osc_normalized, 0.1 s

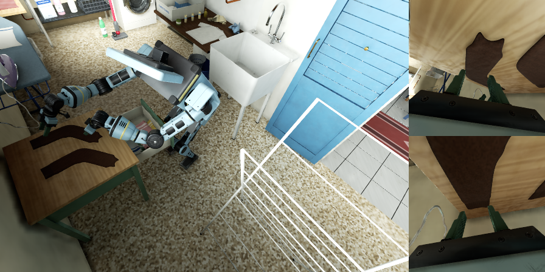R 798 -345 776, 64 -4 -77, 5 100 -1, 50. L 609 -185 775, 28 -57 -77, 90 44 0, 51. Base. Camera 742 760 1806, -48 -34 -81, -68 73 10

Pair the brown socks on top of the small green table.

[0.006, 0.004, -0.052, 0.000, 0.000, 0.000, 0.09, 0.002, 0.009, -0.052, 0.000, 0.000, 0.000, 0.08, 0.002, 0.000, 0.000]
